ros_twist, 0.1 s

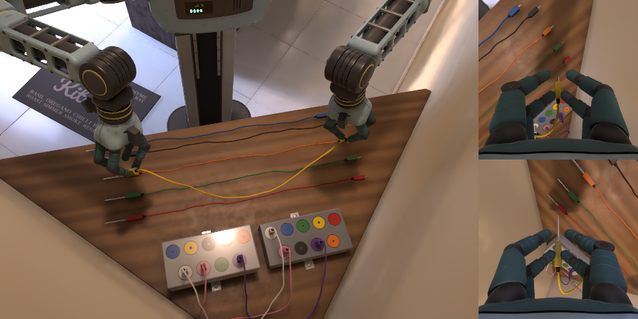R 489 -262 233, 30 -14 -94, -61 74 -30, 18, tips 19 -17 131, 19 17 131, -19 11 129, -19 -12 130. L 491 244 212, 9 30 -95, 62 73 29, 21, tips 19 19 131, 19 -18 131, -19 -11 129, -19 11 129. Base. Camera 819 -126 906, -40 13 -91, 22 98 5

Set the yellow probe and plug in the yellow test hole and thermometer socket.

right_twist: {linear: {x: 0.093, y: 0.045, z: 0.064}, angular: {x: 0.31, y: -0.25, z: -0.28}}
right_gripper: {position: 0.018}
right_thumb: {thumb_x: 0.000, thumb_y: 0.000, thumb_z: 0.000}
right_index: {index_x: 0.000, index_y: 0.000, index_z: 0.000}
right_middle: {middle_x: 0.000, middle_y: 0.000, middle_z: 0.000}
right_ring: {ring_x: 0.000, ring_y: 0.000, ring_z: 0.000}
left_twist: {linear: {x: 0.085, y: -0.017, z: 0.048}, angular: {x: -0.37, y: -0.27, z: 0.26}}
left_gripper: {position: 0.021}
left_thumb: {thumb_x: 0.000, thumb_y: 0.000, thumb_z: 0.000}
left_index: {index_x: 0.000, index_y: 0.000, index_z: 0.000}
left_middle: {middle_x: 0.000, middle_y: 0.000, middle_z: 0.000}
left_ring: {ring_x: 0.000, ring_y: 0.000, ring_z: 0.000}
cmd_vel: {linear: {x: 0.000, y: 0.000}, angular: {z: 0.00}}
